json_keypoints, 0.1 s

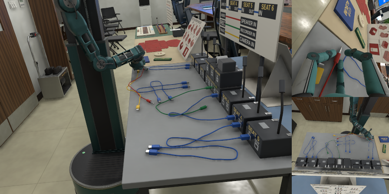R -293 311 21, -77 32 -54, 8 90 42, 27, tips 0 -21 152, 19 11 152, -19 11 152. Base. Camera 1254 387 508, -90 -5 -43, -1 99 -10
{"arm": {"points": [-200.2, 272.5, 86.6, -295.0, 290.1, 11.5, -291.2, 332.5, 31.2], "thumb": [0.0, -21.5, 152.1], "index": [18.7, 10.8, 152.0], "middle": [-19.1, 11.0, 152.1]}, "base": [0.0, 0.0, 0.000]}

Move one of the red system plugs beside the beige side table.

{"arm": {"points": [-200.3, 272.6, 94.7, -295.2, 289.0, 18.9, -291.1, 333.7, 39.6], "thumb": [0.0, -23.2, 152.7], "index": [18.6, 10.3, 152.0], "middle": [-19.0, 11.3, 152.3]}}
